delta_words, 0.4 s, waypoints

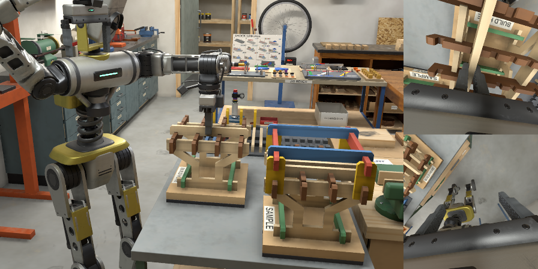R -308 170 1207, 0 100 0, -66 0 -75, 110. L 26 433 1317, 1 100 -1, 14 1 99, 11. Base. Camera 661, 0 32 95, 100 -1 0

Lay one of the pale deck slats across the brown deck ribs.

R right 0 L right 1 down 10 near 1 tipaway 0 close 11 B500500500
